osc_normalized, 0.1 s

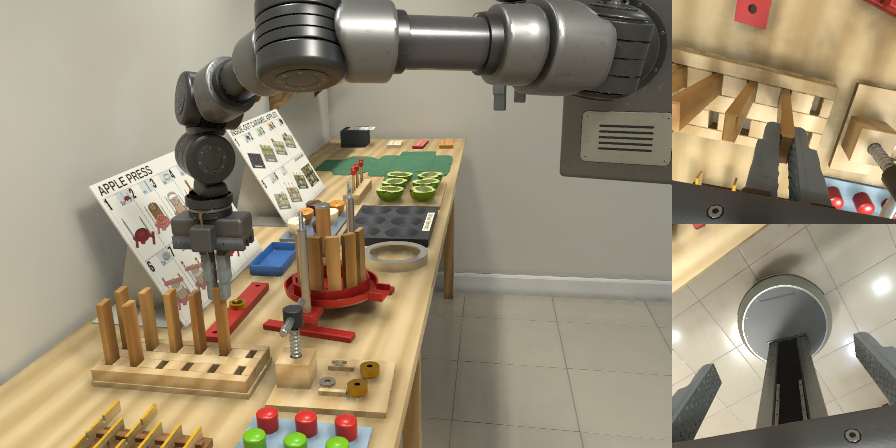R 282 -60 365, 0 0 -100, 0 -100 0, 110. L 559 468 134, 0 0 -100, -94 -33 0, 9. Base. Camera -88 1142 511, 51 -81 -29, -85 -53 -5

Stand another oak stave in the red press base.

[0.000, 0.000, 0.000, 0.000, 0.000, 0.000, -1.00, 0.001, -0.021, 0.130, -0.001, 0.001, 0.006, 1.00, 0.000, 0.000, 0.000]
